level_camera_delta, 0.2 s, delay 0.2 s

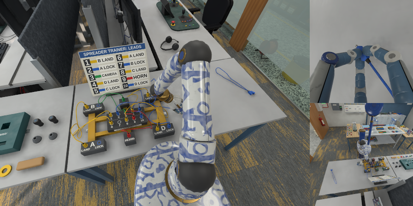R 187 731 475, 70 71 0, -71 70 1, 6, tips 0 -8 144, 12 4 146, -12 3 146. Base. Camera 1585, 0 81 58, 100 0 0

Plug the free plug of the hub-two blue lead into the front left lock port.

R500490500500500500494t500505498i483495491m517495490 B500500500
